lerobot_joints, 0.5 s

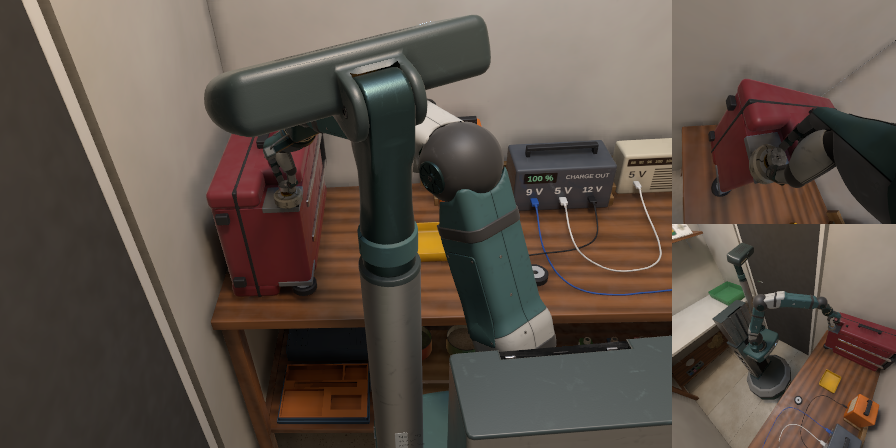R joints -33 15 88 40 0, 547 336 1009, 0 0 -100, 84 55 0, 15, tips 15 26 125, 15 69 126, 6 44 74. Torso joints 462. Base. Camera -428 194 1643, 79 4 -61, -2 -99 -10
{"j1.pos": -33.1, "j2.pos": 15.1, "j3.pos": 88.3, "j4.pos": 39.7, "j5.pos": 0.0, "grip.pos": 16, "thumb_x.pos": 14.9, "thumb_y.pos": 26.0, "thumb_z.pos": 124.7, "index_x.pos": 14.8, "index_y.pos": 68.9, "index_z.pos": 125.6, "middle_x.pos": 6.3, "middle_y.pos": 43.6, "middle_z.pos": 74.1, "t1.pos": 461.5, "forward.pos": 0.0, "left.pos": 0.0, "turn_left.pos": 0.0}

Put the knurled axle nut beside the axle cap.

{"j1.pos": -33.1, "j2.pos": 15.1, "j3.pos": 88.2, "j4.pos": 39.7, "j5.pos": 0.0, "grip.pos": 0, "thumb_x.pos": 16.0, "thumb_y.pos": 42.0, "thumb_z.pos": 120.1, "index_x.pos": 16.6, "index_y.pos": 53.3, "index_z.pos": 121.0, "middle_x.pos": 6.3, "middle_y.pos": 43.6, "middle_z.pos": 71.1, "t1.pos": 461.5, "forward.pos": -0.1, "left.pos": 0.0, "turn_left.pos": 0.0}
